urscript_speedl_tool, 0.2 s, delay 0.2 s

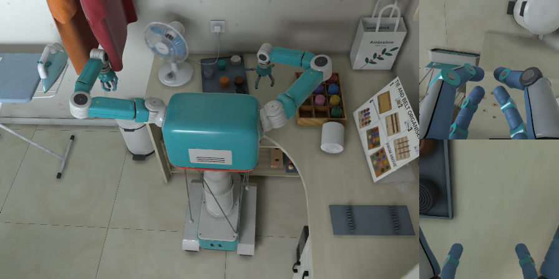R 184 1513 1464, -2 100 10, 80 7 -59, 126, tips 0 -105 99, 104 0 100, 0 58 123, -58 0 123. L -607 1422 1375, -1 100 -1, -73 0 68, 20, tips 0 17 123, 17 0 123, 0 -17 123, -17 0 123. Base. Camera 1621, -6 81 58, 100 7 0

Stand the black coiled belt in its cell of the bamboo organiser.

speedl(in_tool([-0.052, -0.132, 0.012, 0.07, -0.02, -0.63]), a=5) # right
rq_move(0) # right
set_thumb([0.000, 0.000, 0.000]) # right
set_index([0.000, 0.000, 0.000]) # right
set_middle([0.000, 0.000, 0.000]) # right
set_ring([0.000, 0.000, 0.000]) # right
speedl(in_tool([0.000, 0.000, 0.000, 0.00, 0.00, 0.00]), a=5) # left
rq_move(215) # left
set_thumb([0.000, 0.000, 0.000]) # left
set_index([0.000, 0.000, 0.000]) # left
set_middle([0.000, 0.000, 0.000]) # left
set_ring([0.000, 0.000, 0.000]) # left
set_base([0.000, 0.000, 0.00])
